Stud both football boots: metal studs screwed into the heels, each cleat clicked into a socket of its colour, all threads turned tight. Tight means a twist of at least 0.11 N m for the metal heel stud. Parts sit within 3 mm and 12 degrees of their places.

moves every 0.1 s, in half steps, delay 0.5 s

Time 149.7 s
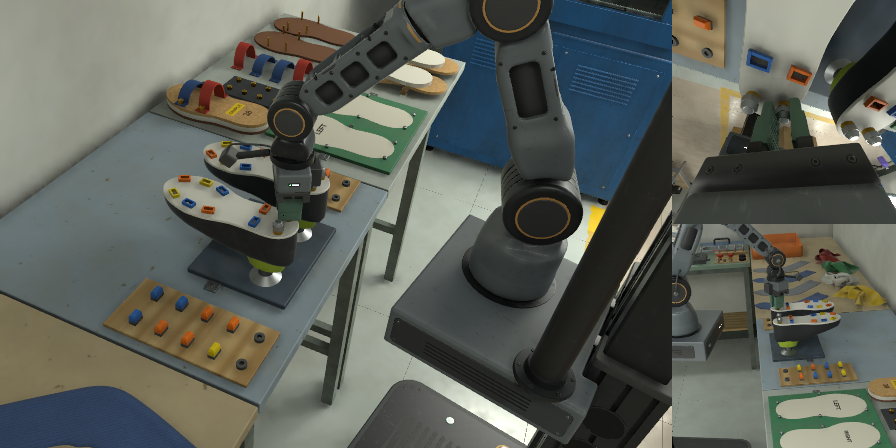C540 R496669455500600500490500600017e559564442

hold
hold
R500500500500490500500
R500500500500464500500
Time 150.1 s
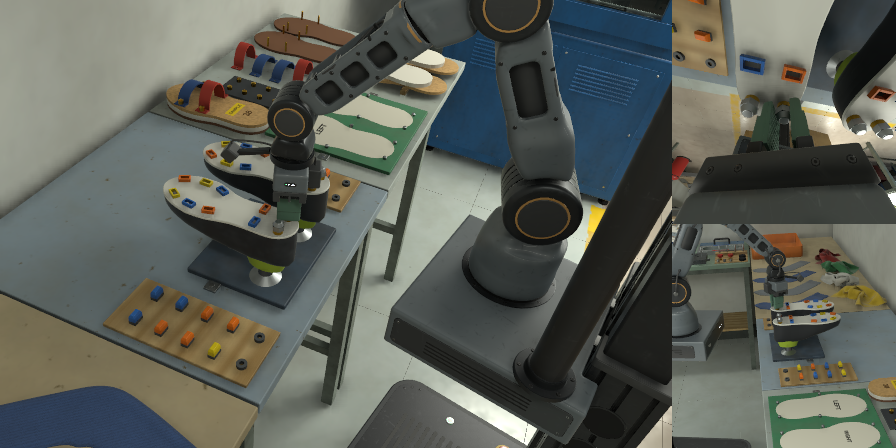C540 R496669455500600500499500600017e559564442

R500500500500436500500
R500500500500412500500
R500500500498398500500
R500500500498394500500
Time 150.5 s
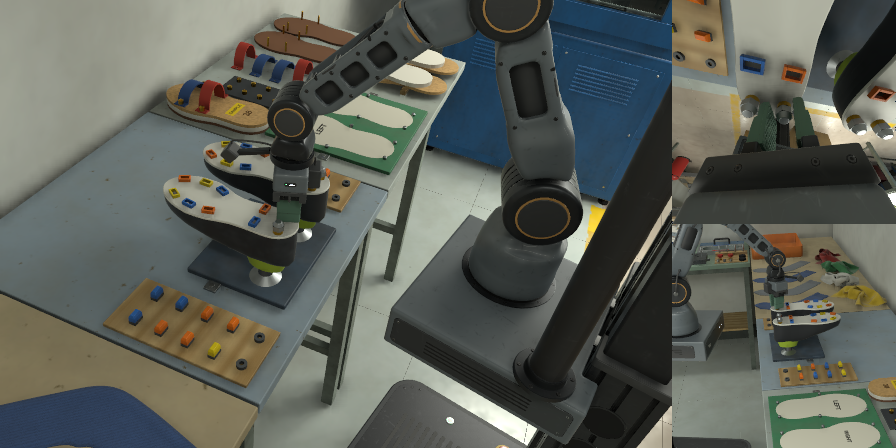C540 R496669455500600500498500600024e559564442

R500500502500394500500
R500500500500390500500
R500500500498392500500
R500498500498392500500
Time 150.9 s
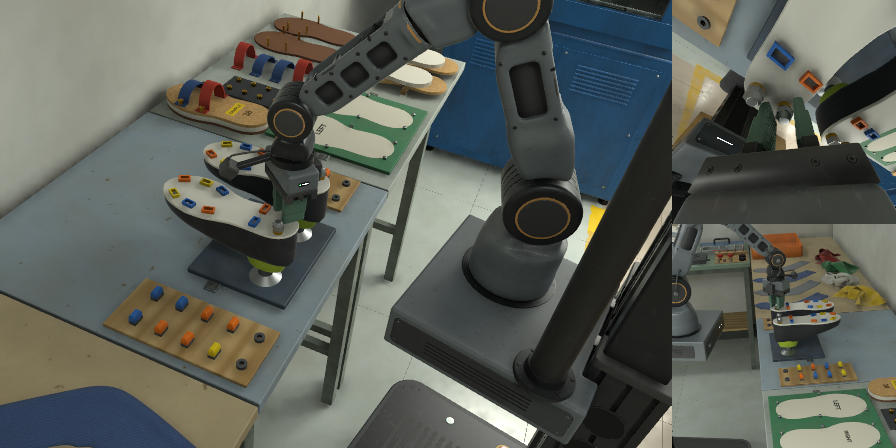C540 R496669455500600500455500589024e559564442

R500498500500392500500
R500500500500390500500
R500500500498392500500
R500500502498392500500
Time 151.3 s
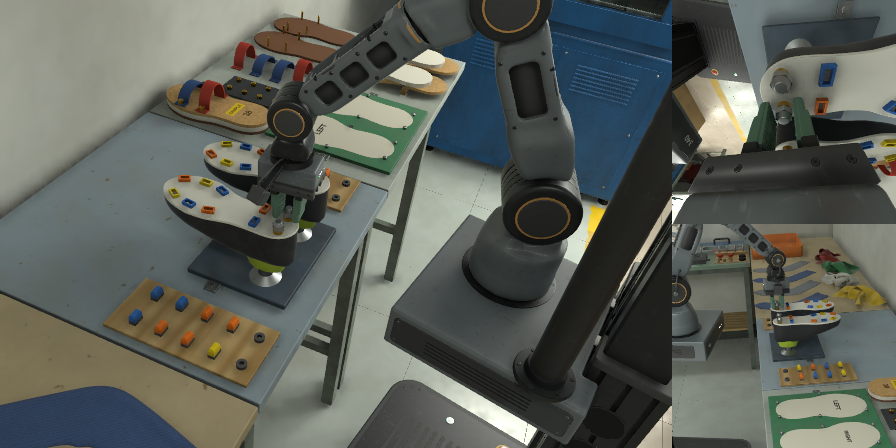C540 R496669454500600500401500517024e559565442

R502500501500392500500
R500500500500392500500
R500500498500392500500
R500500500500392500500
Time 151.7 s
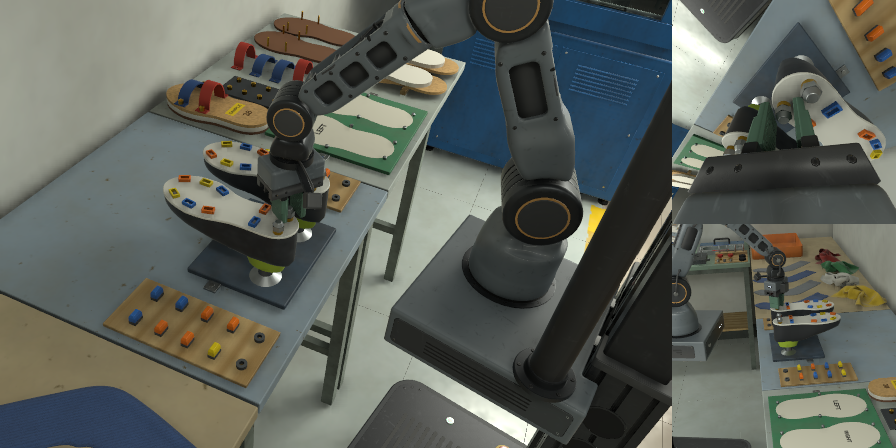C540 R496669454500600500421500439024e559565442

R500500500498392500500
R500500500498392500500
R500500500500392500500
R500500500500392500500
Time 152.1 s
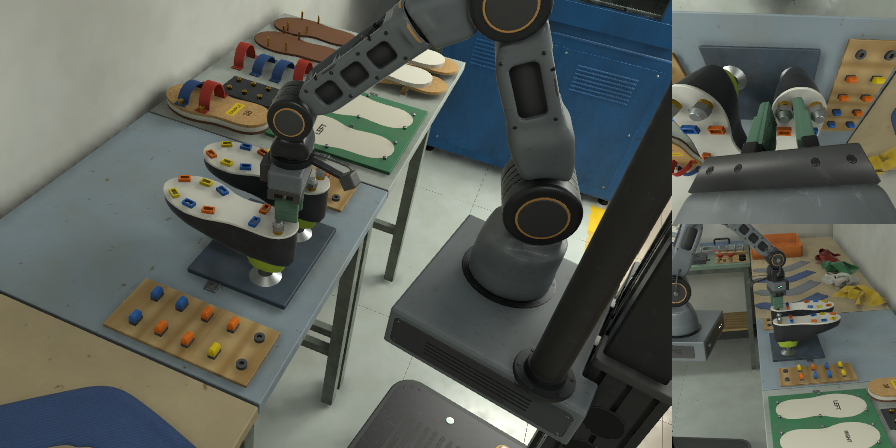C540 R496669455500600500481500402024e559564442

R500500500500392500500
R500500502500392500500
R500500500498396500500
R500500500498408500500
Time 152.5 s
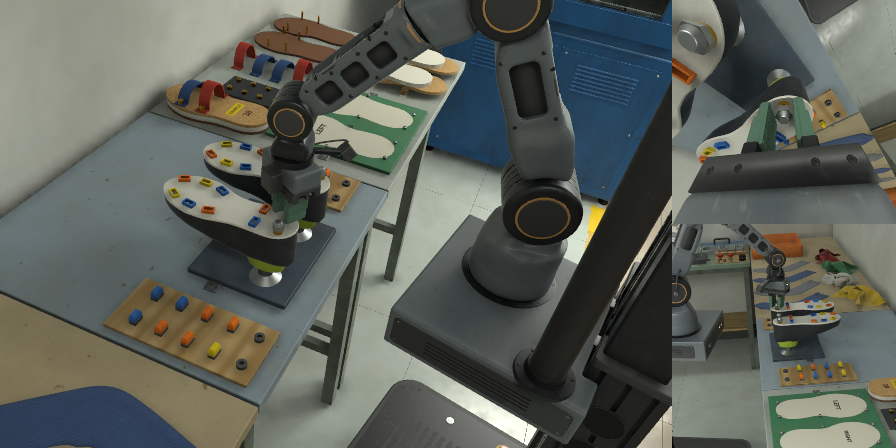C540 R496669455500600500560500420024e559564442

R500500500500428500500
R500500500500448500500
R500500500500468500476
R500500500500486500500
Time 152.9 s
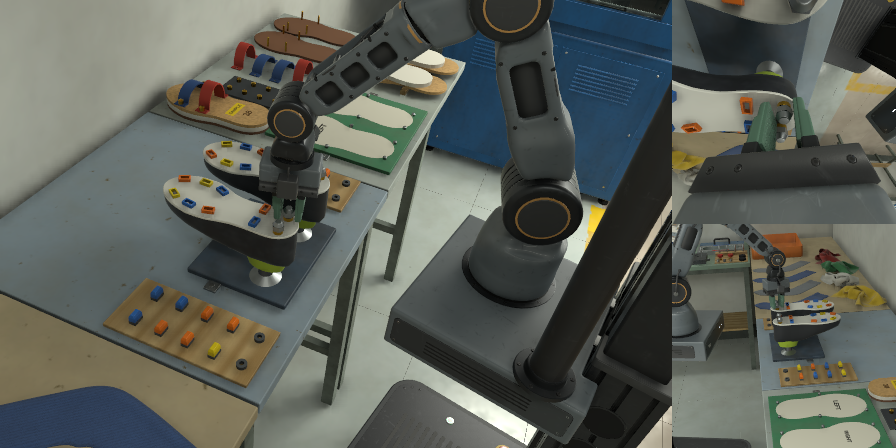C540 R496669455500600501600500490024e559564442

hold
hold
hold
hold
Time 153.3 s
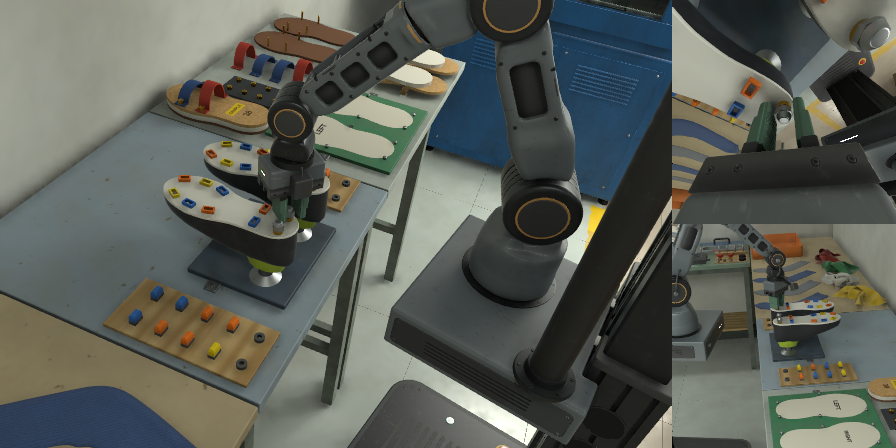C540 R496669455500600500588500548024e559564442

hold
hold
R500500500500506500500
R500500500500522500500
R500500502500542500500
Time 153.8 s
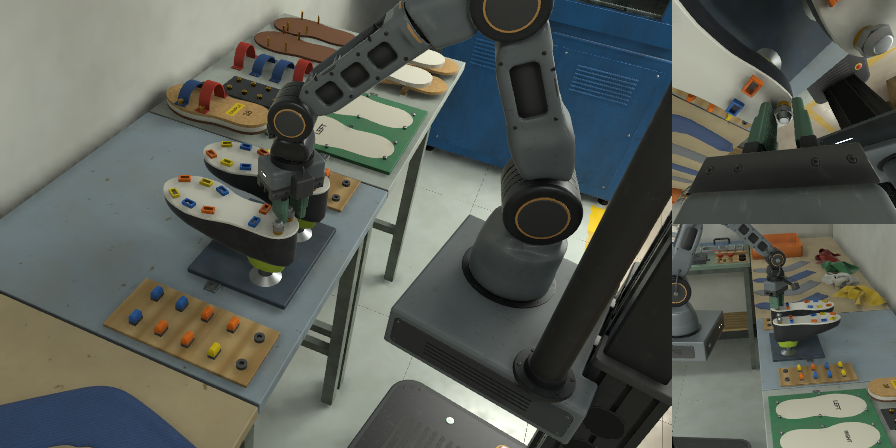C540 R496669454500600500586500551018e559564442

R500500502500562500500
R500500502502582500500
R500500502502598500500
R500500500502608500500
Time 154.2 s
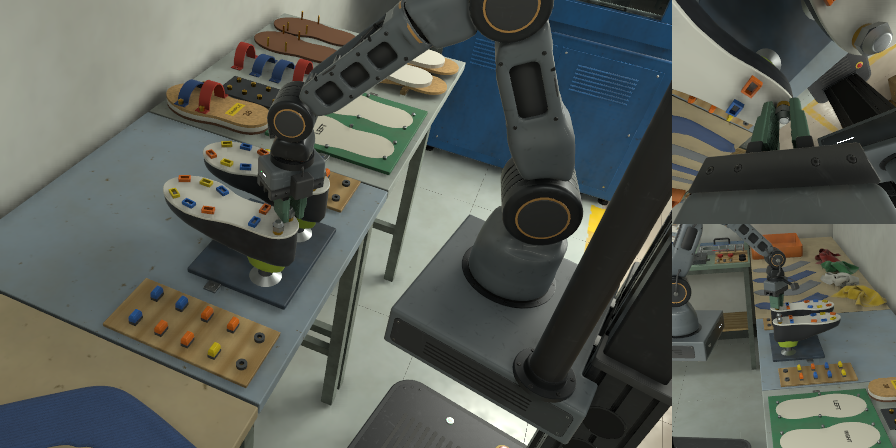C540 R496669454500600500588500548017e559564442

R500500502502612500500
R500500502502610500500
R500500502502612500500
R500500500502612500500
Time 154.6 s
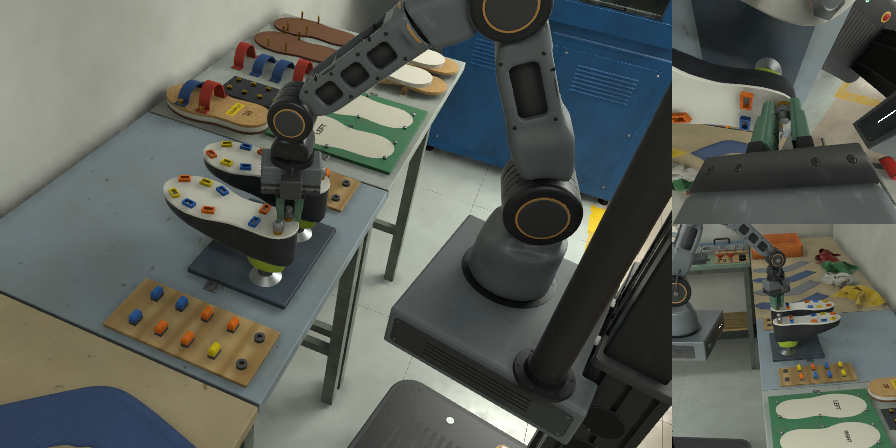C540 R496669454500600500600500496017e559564442

R500500500502612500500
R500500500502612500500
R502500500502612500500
R502500500502612500500
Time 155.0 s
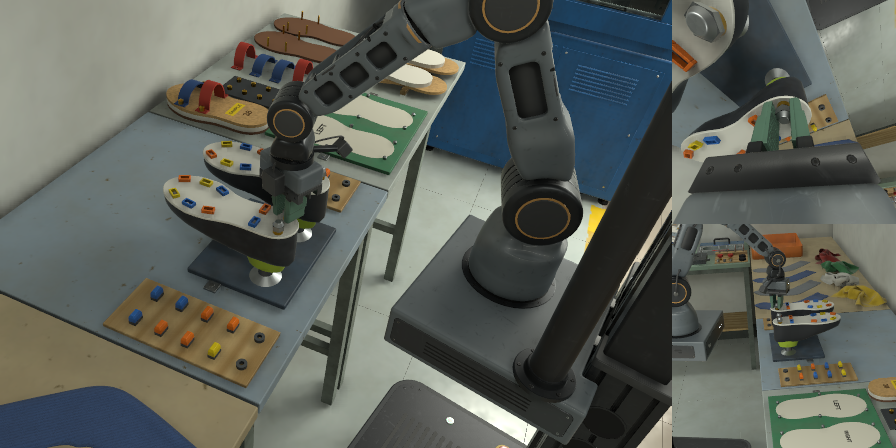C540 R496669455500600500563500422017e559565442

R502500500502610500500
R500500500502612500500
R500500500500612498500
R500500500500612498500
